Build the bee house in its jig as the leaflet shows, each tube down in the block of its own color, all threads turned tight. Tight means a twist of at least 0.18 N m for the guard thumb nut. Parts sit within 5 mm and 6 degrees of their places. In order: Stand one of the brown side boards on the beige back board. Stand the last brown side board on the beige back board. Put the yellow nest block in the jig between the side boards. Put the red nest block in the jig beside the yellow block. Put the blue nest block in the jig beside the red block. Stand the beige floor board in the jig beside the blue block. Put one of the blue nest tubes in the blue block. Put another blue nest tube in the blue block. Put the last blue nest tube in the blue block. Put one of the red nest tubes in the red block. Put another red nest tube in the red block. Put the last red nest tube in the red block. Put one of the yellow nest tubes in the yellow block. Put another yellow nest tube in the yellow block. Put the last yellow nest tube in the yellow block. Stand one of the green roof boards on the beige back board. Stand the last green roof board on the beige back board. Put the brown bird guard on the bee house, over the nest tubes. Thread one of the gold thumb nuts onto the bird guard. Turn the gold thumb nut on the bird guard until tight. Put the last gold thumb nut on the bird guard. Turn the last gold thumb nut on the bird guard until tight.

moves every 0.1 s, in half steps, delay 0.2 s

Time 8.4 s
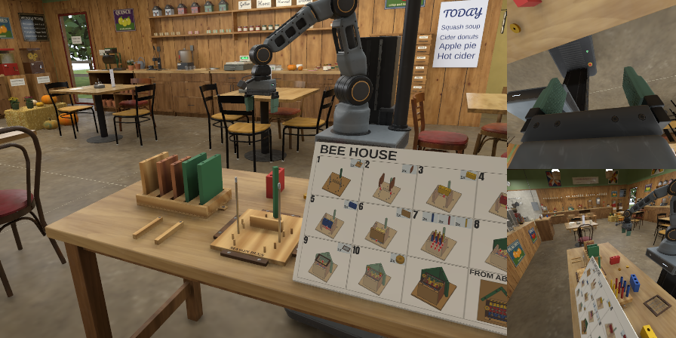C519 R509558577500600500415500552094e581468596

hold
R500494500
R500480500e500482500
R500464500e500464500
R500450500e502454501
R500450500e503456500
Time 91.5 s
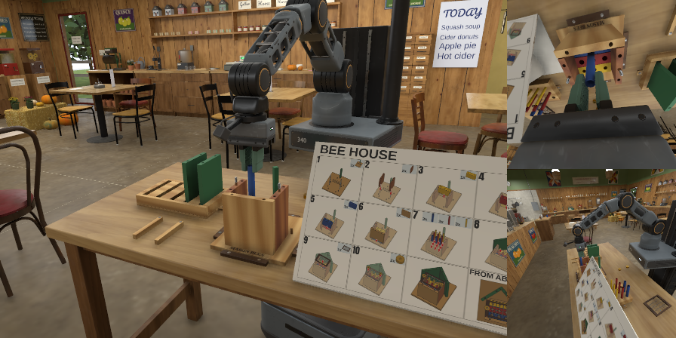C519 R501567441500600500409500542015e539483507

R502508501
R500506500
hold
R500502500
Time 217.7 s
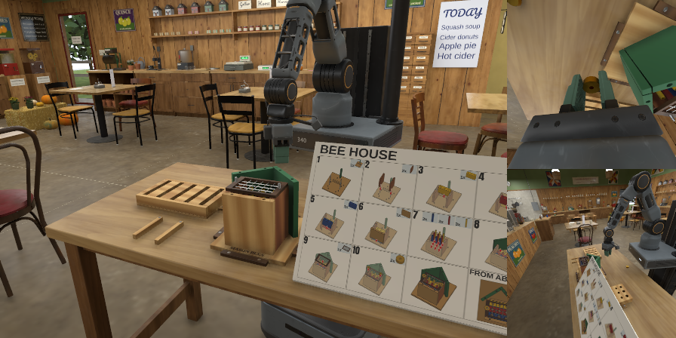C519 R516578491500600500511500401025e547461531

R434466417499466502500
R440466414500466500500
R445468410500466500500
R449472410499466502500
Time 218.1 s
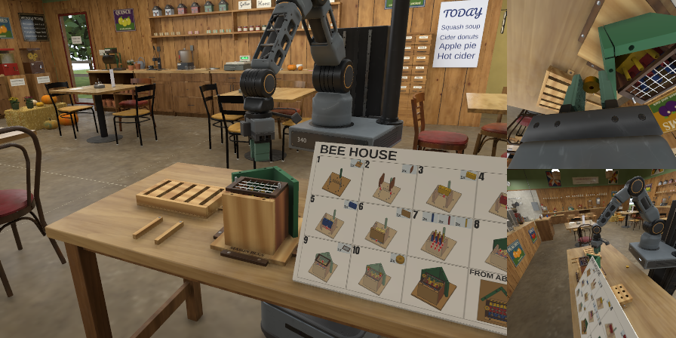C519 R502571474500600500536500407025e541467525

R455484416499468502500
R463496427498474499500
R472512448498482499500
R482522467499488502500
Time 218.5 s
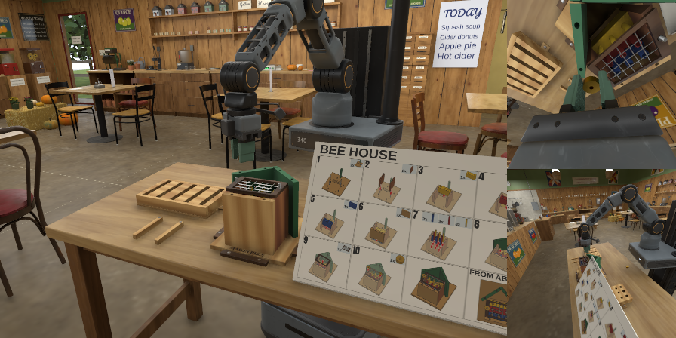C519 R493567457501600500556500417025e536476516

R491524483499494502500
R495520493
R498512499
R500508500
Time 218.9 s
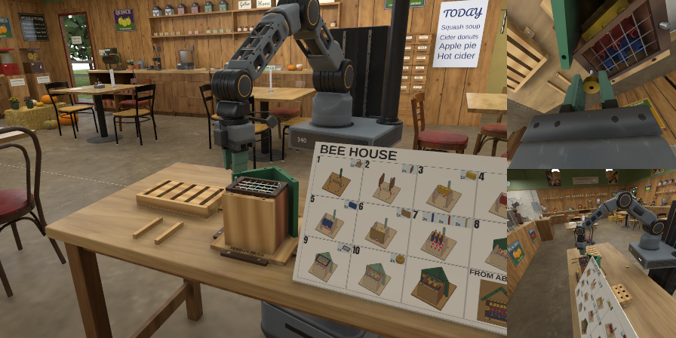C519 R490571452500600500560500420025e534482512

hold
R500502500
hold
hold
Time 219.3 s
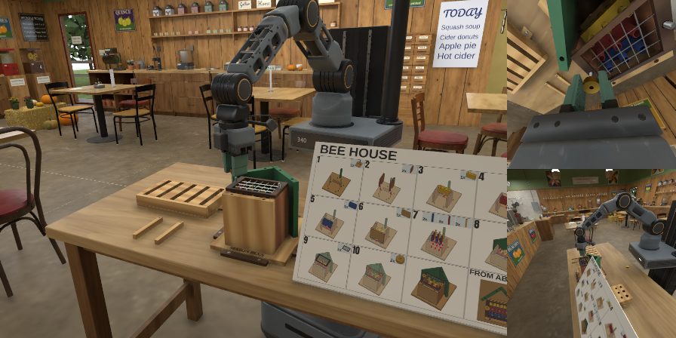C519 R490573452500600500560500420025e534482512

hold
R500502500
R500504500500498500500
R500508500
R500510500
R500510500
R500510500
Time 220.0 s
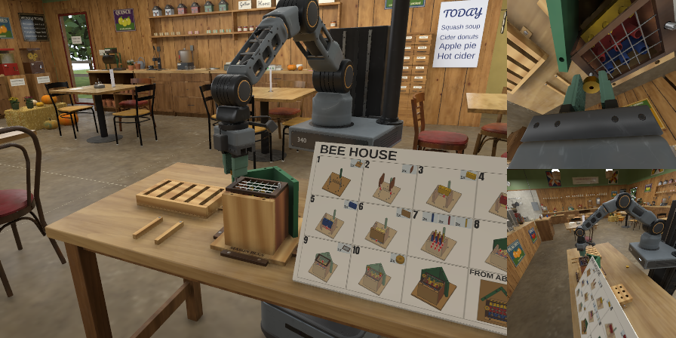C519 R490574452500600500561500421025e533483511

R500510500
R500510500
R500508500
hold
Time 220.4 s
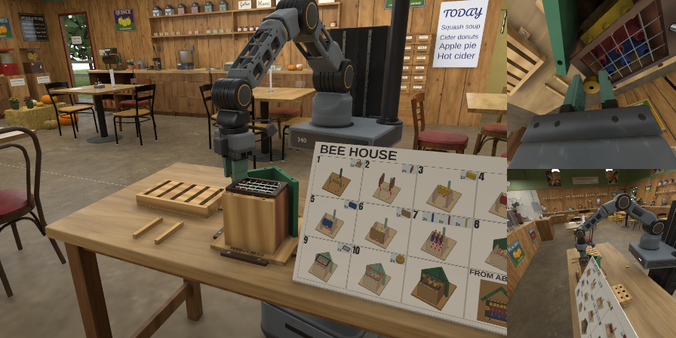C519 R490576452500600500561500421025e533484511

R500500500
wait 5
R500500500500522500500
R500500500500548500500
R500500500500580500500
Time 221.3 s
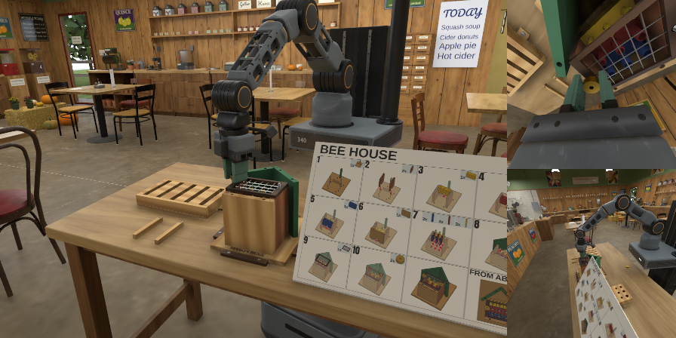C519 R490577452500600500560500420025e533484511

R500500500500600500500
R500500500500612500500
R500500500500614500500
R500500500500612500500
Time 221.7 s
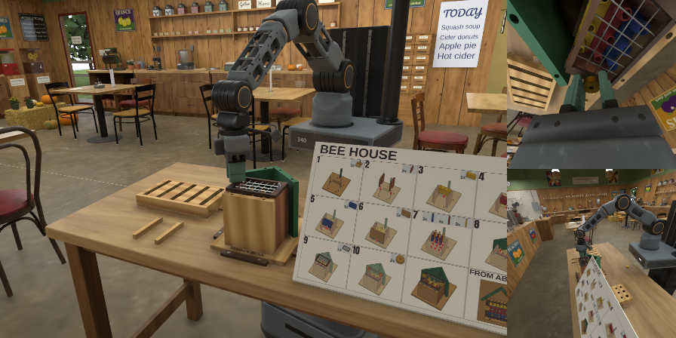C519 R490577452500600500504500400025e533484511

R500500500500612500500
R500500500500614500500
R500500500500614500500
R500500500500614500500
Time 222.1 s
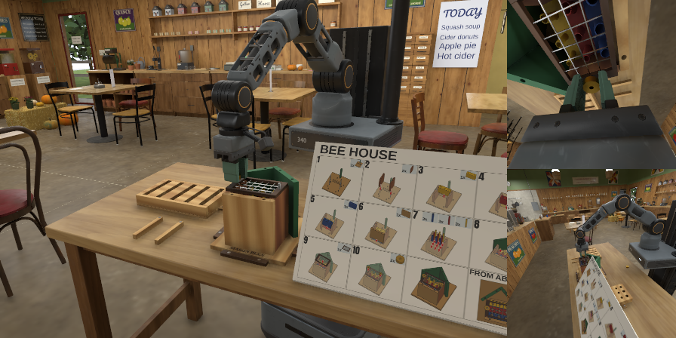C519 R490577452500600500430500428025e533484511

R500500500500612500500
R500500500500612500500
R500500500498614499500
R500500500498614499500
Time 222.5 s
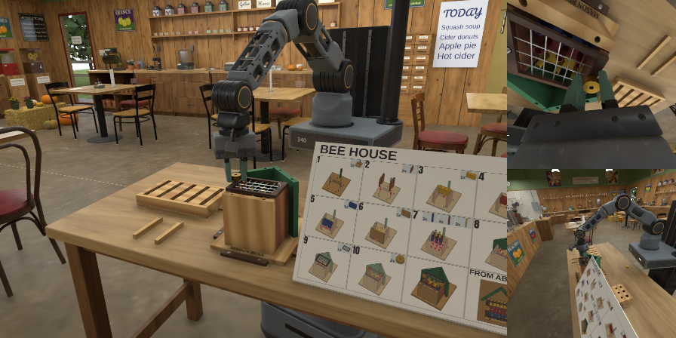C519 R490577452500600500400500491025e533484511

R500500500500610500500
R500500500500584500500
R500500500500556500500
R500500500500540500500
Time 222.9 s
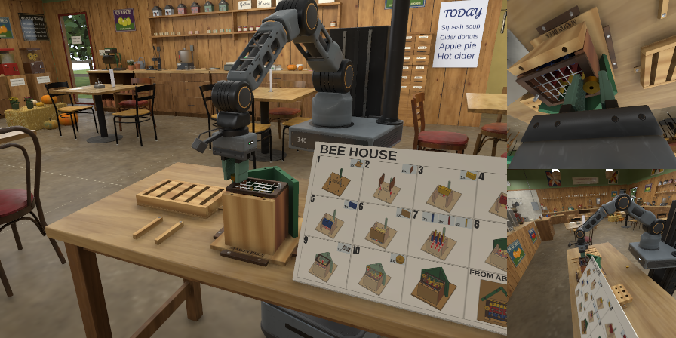C519 R490577452500600500430500572025e533484511

R500500500500538500500
R500500500500538500500
R500500500500542500500
R500500500500568500500
